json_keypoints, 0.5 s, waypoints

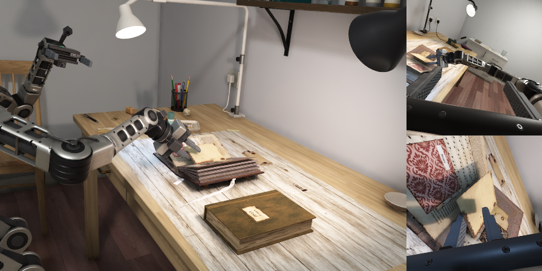R 649 -308 62, 80 -5 -60, 55 -33 77, 28. L 384 62 303, 12 -99 -7, -96 -14 24, 110. Camera 31 -1240 516, 54 77 -33, 83 -55 7
{"right": {"points": [552.5, -302.3, 133.7, 635.3, -300.1, 43.5, 662.0, -316.3, 80.6]}, "left": {"points": [369.2, 180.6, 311.6, 321.6, 52.9, 318.9, 446.5, 70.8, 287.6]}}

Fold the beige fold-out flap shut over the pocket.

{"right": {"points": [555.7, -315.7, 154.1, 637.5, -305.3, 63.5, 659.8, -336.5, 93.1]}}
